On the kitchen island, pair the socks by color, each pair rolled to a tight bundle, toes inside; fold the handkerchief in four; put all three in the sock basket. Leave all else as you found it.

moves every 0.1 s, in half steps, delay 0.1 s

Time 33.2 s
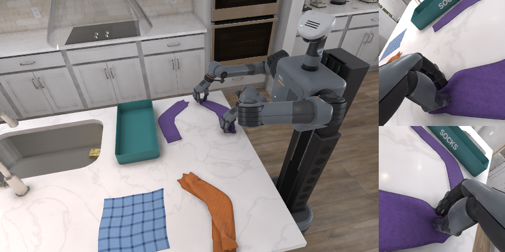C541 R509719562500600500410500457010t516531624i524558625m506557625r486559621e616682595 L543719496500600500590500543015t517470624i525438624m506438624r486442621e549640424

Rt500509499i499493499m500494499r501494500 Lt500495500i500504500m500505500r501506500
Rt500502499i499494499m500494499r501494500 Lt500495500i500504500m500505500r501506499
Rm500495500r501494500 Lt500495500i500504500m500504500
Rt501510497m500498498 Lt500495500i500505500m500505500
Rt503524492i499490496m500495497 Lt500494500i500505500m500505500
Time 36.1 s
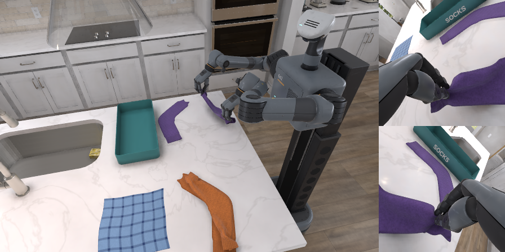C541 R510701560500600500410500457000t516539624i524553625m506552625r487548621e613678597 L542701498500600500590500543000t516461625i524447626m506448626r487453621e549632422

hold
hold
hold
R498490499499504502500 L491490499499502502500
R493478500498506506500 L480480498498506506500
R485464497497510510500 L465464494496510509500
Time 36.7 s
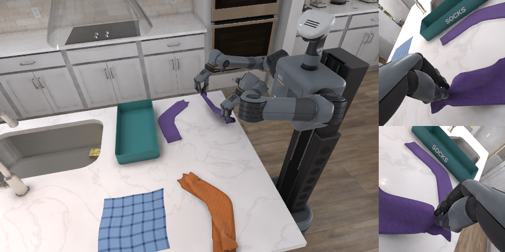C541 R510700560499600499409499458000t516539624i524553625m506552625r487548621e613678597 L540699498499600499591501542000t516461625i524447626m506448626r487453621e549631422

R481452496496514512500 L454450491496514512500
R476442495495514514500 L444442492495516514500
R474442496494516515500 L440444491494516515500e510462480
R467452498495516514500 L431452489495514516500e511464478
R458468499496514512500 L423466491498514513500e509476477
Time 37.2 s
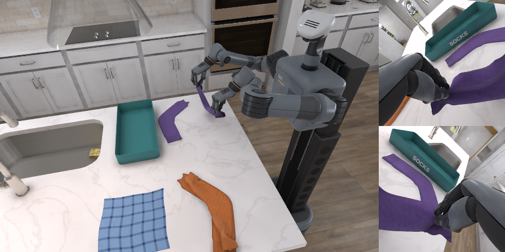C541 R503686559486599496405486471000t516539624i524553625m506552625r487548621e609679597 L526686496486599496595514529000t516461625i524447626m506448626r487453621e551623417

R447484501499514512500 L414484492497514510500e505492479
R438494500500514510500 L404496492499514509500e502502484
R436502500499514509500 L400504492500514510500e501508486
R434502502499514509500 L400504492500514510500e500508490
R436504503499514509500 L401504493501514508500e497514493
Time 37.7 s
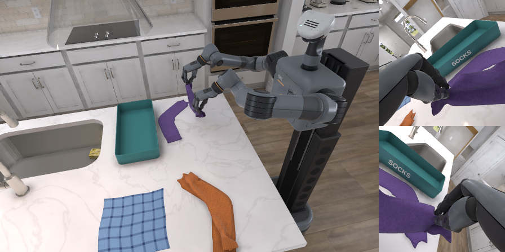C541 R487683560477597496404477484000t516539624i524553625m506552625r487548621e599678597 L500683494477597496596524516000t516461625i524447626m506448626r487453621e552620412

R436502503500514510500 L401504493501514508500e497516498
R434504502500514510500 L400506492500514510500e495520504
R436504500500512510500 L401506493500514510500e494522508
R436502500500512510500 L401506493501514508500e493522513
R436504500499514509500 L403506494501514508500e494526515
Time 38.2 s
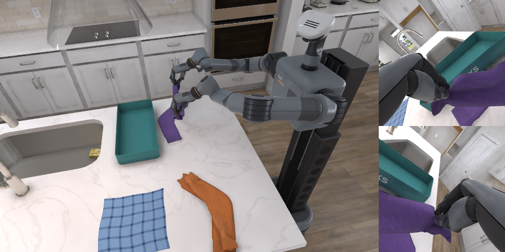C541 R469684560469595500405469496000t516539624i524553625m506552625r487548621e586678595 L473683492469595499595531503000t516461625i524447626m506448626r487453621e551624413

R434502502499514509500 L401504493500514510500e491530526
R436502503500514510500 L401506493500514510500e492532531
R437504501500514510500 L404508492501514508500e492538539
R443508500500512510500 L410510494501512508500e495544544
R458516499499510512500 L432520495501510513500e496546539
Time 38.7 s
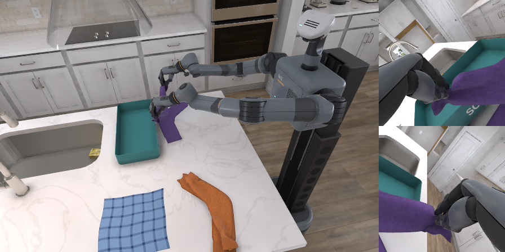C541 R451685561462592504408462508000t516539624i524553625m506552625r487548621e572680588 L446684490463593503592538491000t516461625i524447626m506448626r487453621e549632420

R477526501501508513500 L458530497501508516500
R504538498503504517500 L494540498503504517500
R526544494503500517500 L525546496505500516500
R543542492501500516500 L544546495504500515500
R552540493501500513500 L551542495503500512500
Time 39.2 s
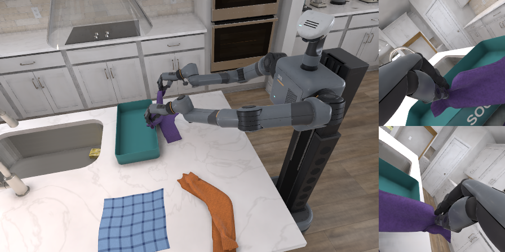C541 R450694561451587506414450512000t516539624i524553625m506552625r487548621e574688583 L441694489451587506586550488000t516461625i524447626m506448626r487453621e549643422

R554542494501500508500 L554540494501500508500e508516459
R552542496501500506500 L554540494501500506500
R551542495 L551542495
R549542494502500501500 L549542494500500503500
R545536493e551518495 L545536493
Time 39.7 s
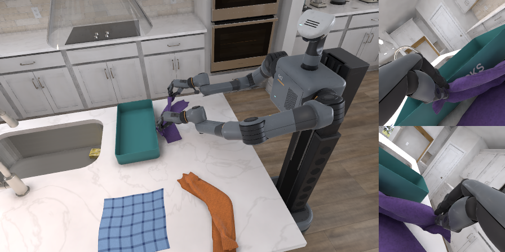C541 R464705559445583507417445512000t516539624i524553625m506552624r487548621e592697581 L455705488445583507582556489000t516461625i524447626m506448626r487453621e551650411

R545534493e548514495 L545534496e505510479
R542532493e546512491 L542532496e505506484
R538528495e541510491 L537526497
R528520496e532506494 L528520496
R518514499e521504495 L518514496
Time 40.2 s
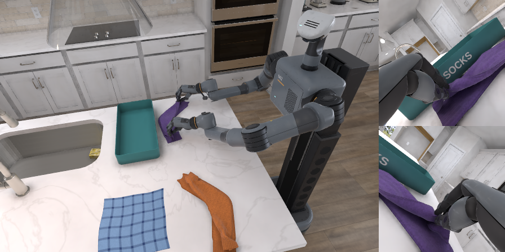C541 R475713558445583508418444511000t516539624i524553625m506551624r487548621e604701578 L466713486444583507582556489000t516461625i524447626m506448626r487453621e553653406

Re510502497 L508508499
hold
R500500500
hold
R501500498499500502500t505533483m500490495 Lt506462481m500512493
Rt503521490i499490495m500499498r499508501 Lt504475489i499512495m500503496r499492502
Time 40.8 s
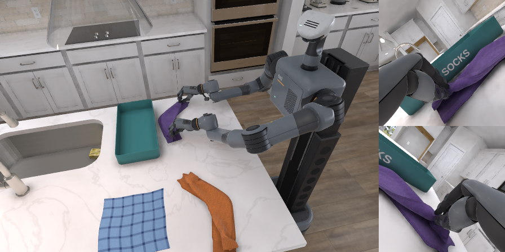C541 R476714557445583508418444511000t516539624i524553625m506551624r487548621e607702577 L468714486444583507582556489000t516461625i524447626m506448626r487453621e553654405

R502498501t501496499i501513501m500515501r498519501 L500498500t502502497i501490500m500485500r498480502
R502496501t501477500i502520500m500525500r498527500 L503496500t501521500i502479500m500473501r497472500
R503494500t501472501i502524500m500522500r498519500 L503494500t501528500i502479500m500478500
R503494500t500480500m500514499r499509499 L503494500t500522500i502483499m500487498
R503494500t500493500i501507499m500505500r499506499 L504494498t500509499i501492499m500497498r500495499
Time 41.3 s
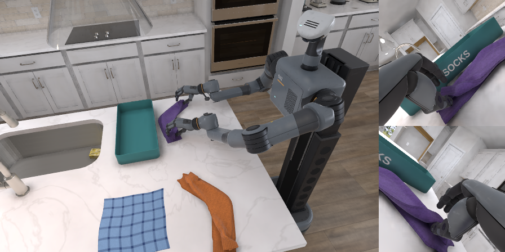C541 R477714557444583507418444512040t517518624i526575625m506576625r485574622e608702577 L468714486444583507582556489040t517481624i526426626m506423626r485425621e553654405

R503494500 L504494498i500497499
R503492500 L503494500
R504486501501500496500 L503488500501500496500
R506478499500500490500 L504478498499500492500t500499500
R506464499497500483500 L506462499497500483500
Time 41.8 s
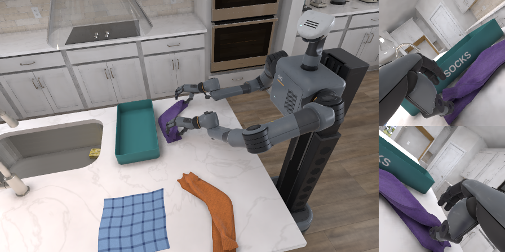C541 R478711557446584507417446511047t517515624i526578624m506579625r485579621e608701579 L469711486446584507583554489047t517486623i526422625m506422624r485421621e553653404

R507450500495500476500e462450552 L507448500496500475500e495438494
R508440499496500475500e456444550 L508438499496500475500e496428495
R508434499498500479500e457452538 L507434500498500479500e500432497
R506444499499500484500 L504444501498500486500
R504458498 L503460500499500492500
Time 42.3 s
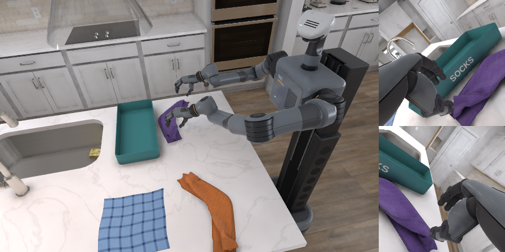C541 R480697557463593505408463513047t517515624i526578624m506579625r485579621e598689590 L472697486463593505592537487047t517485623i526422625m506422624r485421621e553638402

R501478498500500497500 L500478500
hold
hold
hold
L500500497
L501502488500500497500
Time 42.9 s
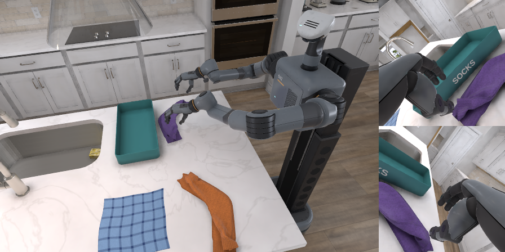C541 R481693557466594504407465513047t517515624i526578624m506579625r485579621e595686592 L472693486466594505593535487047t517485623i526422625m506422624r485421621e553633402

R500500500 L501506471497500493500e506510482
L500510453497500488500e512514467
L501516434496502482500e519520454
L504518416495504476500e525526442
L510518401496506475500e532526432
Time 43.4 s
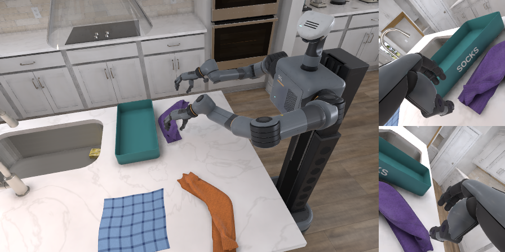C541 R480693557466594504407465513047t517515624i526578624m506579625r485579621e595687592 L473696474476597502596524485047t517485623i526422625m506422624r485421621e555636395

L518520390497510473500e543528427
L526522383499514474500e551532426
L533516380499518477500e561526426
L542512375500522480500e571520426
L548510379501524486500e578518430
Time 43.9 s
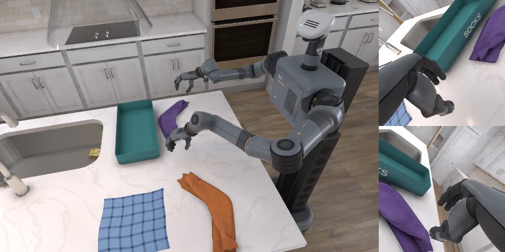C541 R480693557466594504407465513047t517515624i526578624m506579625r485579621e595686592 L480701443499600502596501473047t517485623i526422625m506422624r485421621e569644375

L551504386501526491500e579508439
L552498392501526496500e578502448
L552494404500526500500e576500456
L550492418499526502500e570492465
L545490431498522503500e562490473
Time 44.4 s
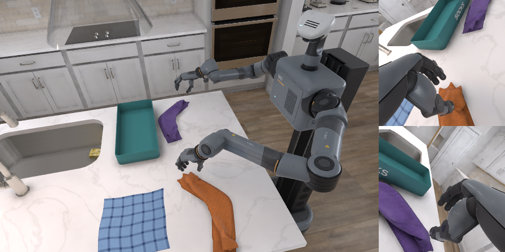C541 R480693557466594504407465513047t517515624i526578624m506579625r485579621e595686592 L494701414504600502587498451047t517485623i526422625m506422624r485421621e590646359

L537490445498518503500e551492480
L529490460498516503500
L520494472498512503500
L511496485
hold
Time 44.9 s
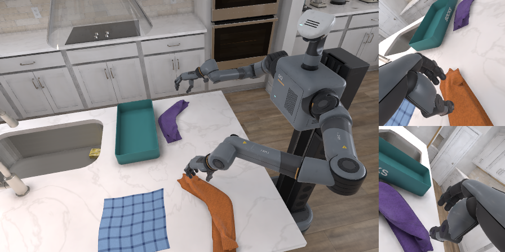C541 R481693557466594504407465513047t517515624i526578624m506579625r485579621e595686592 L502699402500600500579500439047t517485623i526422625m506422624r485421621e603643354

hold
hold
hold
R497504493497500498500
R493510483492500494500
R489514475487502493500e477500498
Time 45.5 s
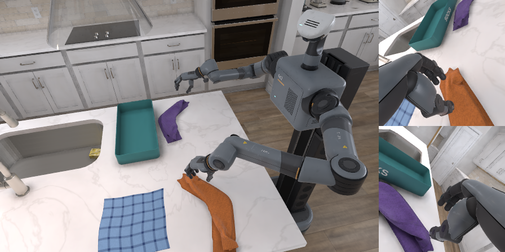C541 R480693556466594503407466513047t517515624i526578624m506579625r485579621e595686591 L502699402500600500579500439047t517485623i526422625m506422624r485421621e604643354

R484520464483504490500e468496499
R481524454479504485500e459496495
R478528445476504482500e451494489
R479530438475508480500e447492488
R479530433475510477500e441486486
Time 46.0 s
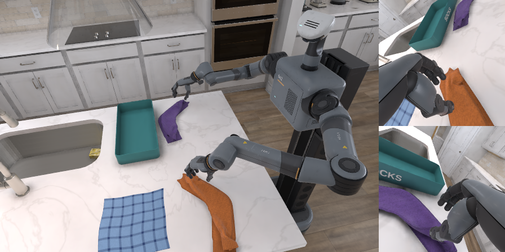C541 R476700545477597488404480521047t517515624i526578624m506579625r485579621e585686590 L502698402500600500579500439047t517485623i526422625m506422624r485421621e604643354

R480528429474512474500e436482483
R481528427475514470500e433476481
R483526431478518469500e429470478
R484522437482524467500e429462478
R487516446487528466500e429456475
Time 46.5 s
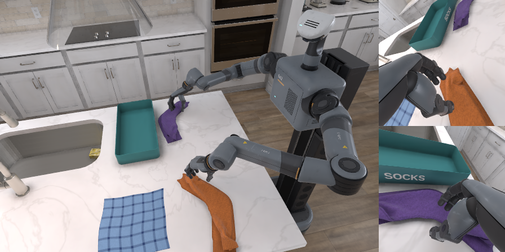C541 R472708525499595467407512535047t517515624i526578624m506579625r485579621e567680585 L502699402500600500579500439047t517485623i526422625m506422624r485421621e604643354

R487510456492530467500e430448474
R489508467496536468500e436442473
R491506479502542467500e440436471
R491504491505546469500e443438466
R491500506511550471500e450434466
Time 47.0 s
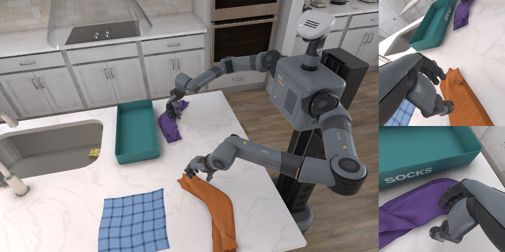C541 R469711514517589459431541560047t517515624i526578624m506579625r485579621e549665577 L502698402500600500579500439047t517485623i526422625m506422624r485421621e604643354

R493496520516556475500e455428467
R494494532521560478500e464428469
R494490545523562482500e469434468
R496486554527562487500e473440466
R498484558529560491500e479446468 Le501498498
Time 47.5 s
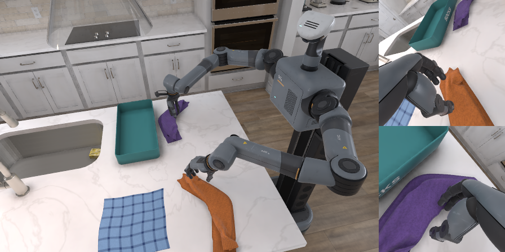C541 R467711520516592463483539590047t517515624i526578624m506579625r485579621e538647568 L502699402500600500579500439047t517485623i526422625m506422624r485421621e604643354

R498482560529556494500e484448471 Le501504498
R499478559530552497500e488454472
R499472556527548500500e489462475
R501472553526542502500e496470482
R502472548522536504500e498470486
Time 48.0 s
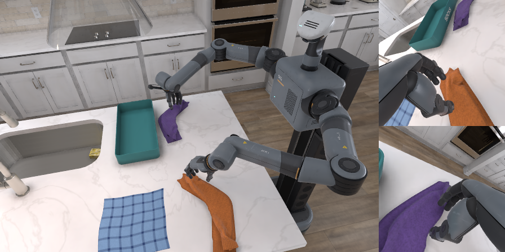C541 R466705537506598483534514593047t517515624i526578624m506579625r485579621e534634561 L502698402500600500579500439047t517485623i526422625m506422624r485421621e604643354

R501476540519530504500e498476486
R500480530515522503500e497482488
R499482522510516503500e499486492
R501490513506510502500e501490496
R501496506504504501500
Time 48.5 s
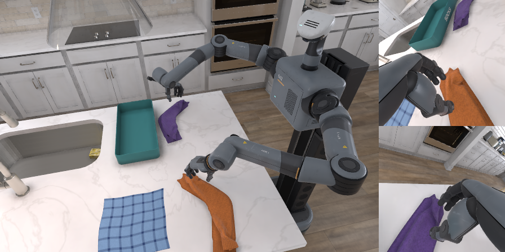C541 R466699547500600498557501582047t517515624i526578624m506579625r485579621e533628558 L502699402500600500579500439047t517485623i526422625m506422624r485421621e604643354

hold
hold
R500514500 L500514500
R500530500 L503530500
R500546500498500499500 L503546500499502502500
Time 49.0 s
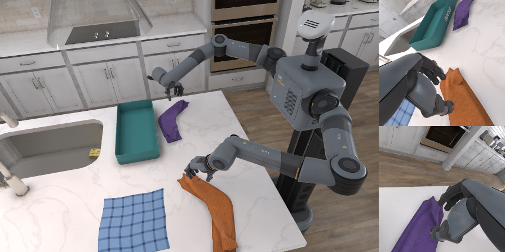C541 R466700548500600500558500581047t517515624i526578624m506579625r485579621e533628557 L502700402500600500579500439047t517485623i526422625m506422624r485421621e603643354

R500556500 L500554500
R500560500 L500556500500500500500
R500556500 L500554500
R500546500 L502546501
R500536500 L500536500
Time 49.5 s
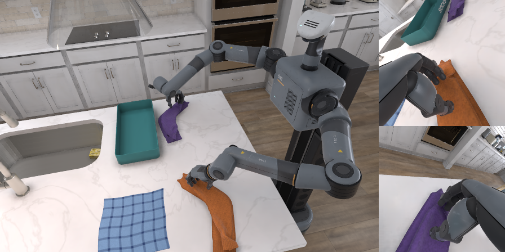C541 R466714548501600500558500581047t517515624i526578624m506579625r485579621e531635555 L502713402500600500579500438047t517485623i526422625m506422624r485421621e603649355

R500524500 L500524500
R503516500 L502514501
L503512500
Ri500500501
Lm500499501
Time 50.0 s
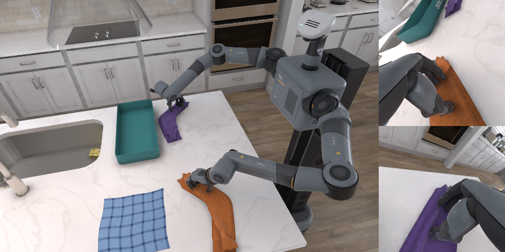C541 R467719548500600500558500581047t517515624i526578624m506578624r485579621e531639554 L502718402499600500579501438046t517485623i526422624m506422624r485421621e602652355

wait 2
Rt500503500i500497500m500498500r500497500 Lt500498500i500502500m500502500r500502500
Rt500505500i499495500m500495500r500495500 Lt500495500i500504500m500505500r500505500
Rt500505500i499494500r500495500
Rt500505500i499494500m500496501r500495500 Li500504500m500505500r500504500
Rt500504500i499494500m500496501r500495500 Lt500496500i500504500m500505500r500504500
Rt500504500i499494500m500495500r500495500 Li500504500r500504500
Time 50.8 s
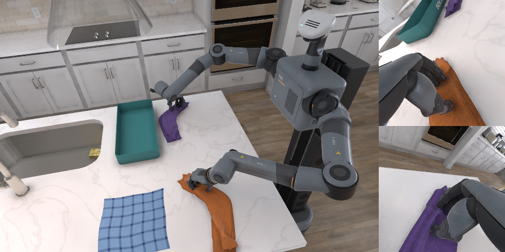C541 R467719548500600500558500581037t517519624i526573625m506573624r485573621e531639554 L502718402499600500579501438040t516482623i526425624m506427624r485426621e602652355

R497508498t500504500i499493500m500495500r500495500 Lt501496500i500504500m500504500r500504500
Rt500505500i499493500m500495500r500495500 Lt501496500i500504500m500504500r500504500
Rt500505499i499493499m500495500r500495500 Lt501495500i500504500m500504500r500504500
Rt500505499i499493499m500495500r500495500 Li500504500m500504500r500504500
Rt500505500i499494500m500495500r500495500 Lt500495500i500503500m500504500r500504500
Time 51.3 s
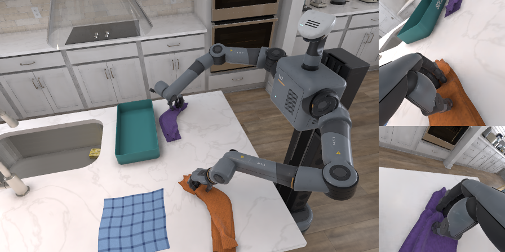C541 R467719548500600500558500581023t517525624i525564625m506565624r486565621e531639554 L502718402499600500579501438031t516479624i526431624m506433624r486433621e602652355

Rm500496500r500495500 Lt500495500i500503500m500504500r500504500
Rt500504500i500495500m500496500r500495500 Lt500495500i500503500m500504500r500504500
Rt500505500i499494500m500496501r500494500 Lt501494500i500503501m500504501r500504500
Rt500506500i499494500m500496501r501494500 Lt501494500i500503501m500504501r500504500
Rt500506500i499493499m500495500r501494500 Lt501494500i500504500m500505500r500504500
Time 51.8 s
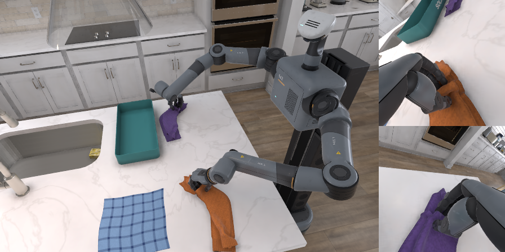C541 R467719548500600500558500581011t517530624i524556625m506559624r487557621e531639554 L502718402499600500579501438021t516474624i525435624m506439624r486439621e602652355

Rt500507499i499493498m500494499r501494500 Lt500494500i499506500m500506500r500504500
Rt500508499m500494499r501494499 Lt500494500i499506500m500506500r500504500
Rt500503499i500498499m500495500 Lt500493500i500505500m500506500r500504500
Rm500495500 Lt500493500i499506500m500506500r500505500
Rt501506499m500500499 Lt500496499i499506499m500506499r500505500
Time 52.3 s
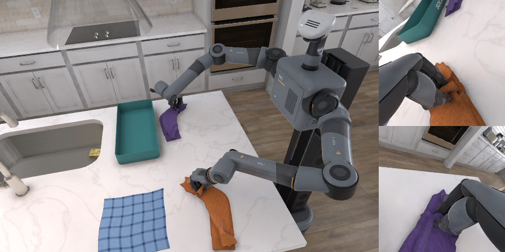C541 R467719548500600500558500581003t516532625i524552625m506552625r487549621e531639554 L502718402499600500579501438008t516468624i524443625m506446625r487445621e602652355

Rt502519495i499492497m500498498 Li499507499m500506499r500505500
Rt503531488i499485493m500494496 Li499507499m500502499r500505500
Rt505537482i498480490m500491495
Rt505536483 Lt502483495i499507497m500505497
Lt503471490i499513494m500509496
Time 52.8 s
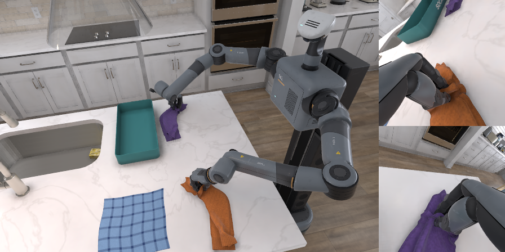C541 R467719548500600500558500581000t516535624i524552625m506552624r487548621e531639554 L502718402499600500579501438003t516469624i524449625m506449625r487452621e602652355

Ri498479490m500490495 Lt505462483i499518490m500512494
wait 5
Lt505464483
hold
hold
hold
hold
R498502499 L501508498m500513493
R498496499499498502500 L501502498498500496500
R498484499492498504500 L501488498494500491500
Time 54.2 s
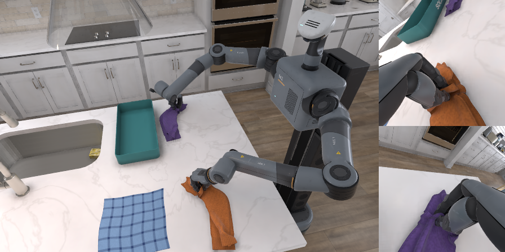C541 R467719548500600500558500581000t515537624i524551625m506552625r487548621e531639554 L502718402499600500579501438001t516466624i524448625m506449626r487452621e602651355

R498470499485500511500 L501474498489500485500
R498460499474500518500e529454556 L503462500482500474500
R500454497465500524500 L506454499475500467500
R495454494460500528500 L509452494468500462500
R491454489456500530500 L513456492468500459500
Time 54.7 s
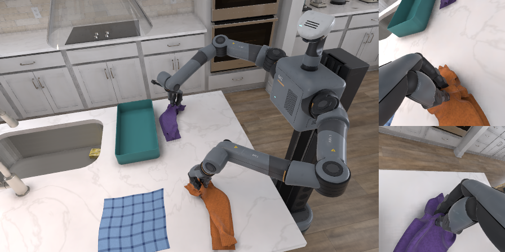C541 R466711547487597482556522580000t515537623i524551625m506552625r487548621e537630566 L504711401517598486577478440001t516466624i524449624m506448626r487453621e595648357

R489458482456500530500m500489494 L517458487469500458500
R485462479457500528500 L519460484468500459500
R485468479460500528500 L519466484469500460500
R487478483465500524500 L515478489471500464500
R496500495474498518500 L507500497480500473500
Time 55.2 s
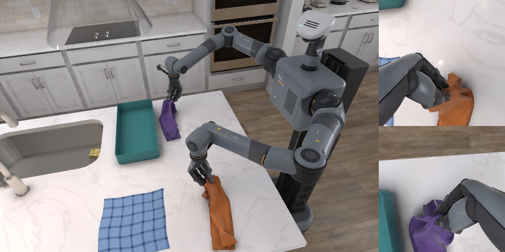C541 R461699541462576447544565562000t514538623i524551625m506552625r487548621e550625582 L509699396551577460560436453000t516466624i524449624m506449626r487453621e580643365

R504524508485498511500 L494522505487500483500
R514538518492500504500 L482538514e469514529
R522544528 L472546522e470514530
R527542537 L466544527
R529540541 L462538532
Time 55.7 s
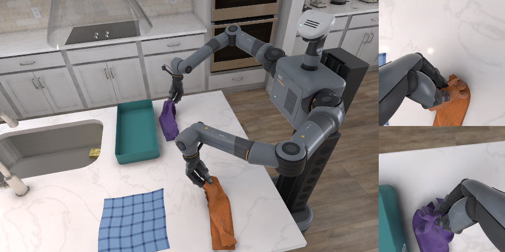C541 R463705543456564437537577552000t514538623i524551625m506552625r487548621e556627588 L507705398561564453550423460000t516466624i524449624m506449625r487453621e570645374

R528532543 L462530532
R528528540 L464528529
R527526534 L466526527
R524522532 L470524525
R518518526 L477516518
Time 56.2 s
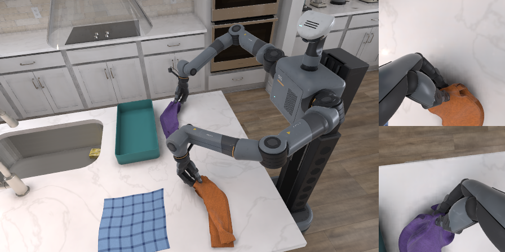C541 R470713554456564437537577552000t514538623i524551625m506552625r487548621e563627592 L497713406561564453550423460000t516466624i524449624m506449625r487453621e561650386

R513512517 L485510511
L494504505
L499502502
hold
R500500500
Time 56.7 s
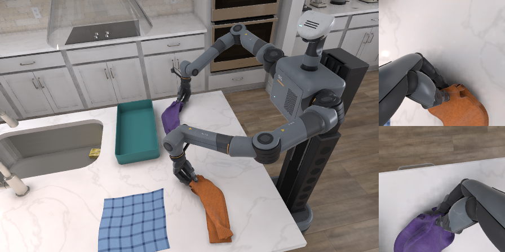C541 R473716558456564437537577552000t514538623i524551625m506552625r487548621e565627594 L493716409560564453551423460000t516466624i524449624m506449625r487453621e558652392

hold
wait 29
Rt507532485i498480491m500490495 Lt505465484i499517492m500512494r500499500
R502498501t505518492i499493496m500500498r499509502 L500498500t503478491i500505497m500501497r499491501
R502494501t503492500i502516502m500511500r498520502 L500494500t501503499i501487501m500486500r498477502
R502490501t502476501i502526500m500522500r497531501 L500490500t501520500i502476501m500474500r497471500
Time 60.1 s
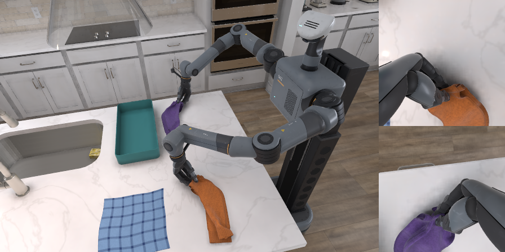C541 R473716558456564437537577552000t514538623i524551625m506553625r487550621e565627594 L493716409560564453551424460001t516466624i524449624m506448625r487450621e558652392

R503488502503500500500t502473501i502524499m500520500r498522499 L497486500502500501500t501526500i502478500m500479499r498480499
R502484504504500498500t501482500i502516498m500515500r499510498 L496484502502500504500t500519500i502482499r499491499
R502482504505500496500t500494499i501507499m500512500r500504499 L496484502504500505500t500507500i501491500m500487500r500495499
R500480503507500493500t500499500i500502500m500506500 L496482502505500506500t500501500i500496500m500492500
R500472500515500489500m500502500 L499476502512500514500t500499500m500498500
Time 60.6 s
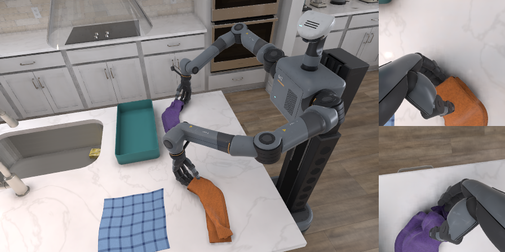C541 R474713559457567439539575554049t517513623i527580624m506578624r485578621e566626594 L492712410559567454553426459050t517487623i527421625m506422624r485422621e559650390

R500466497525500483500e473490483 L501468498518500523500r500499500
R497460490534500477500m500499500e455488470 L506462492525500530500
R492462484540498472500 L511464488530502537500
R483476475544496470500 L520476480533502539500
R477490466544496470500 L527488473533504539500
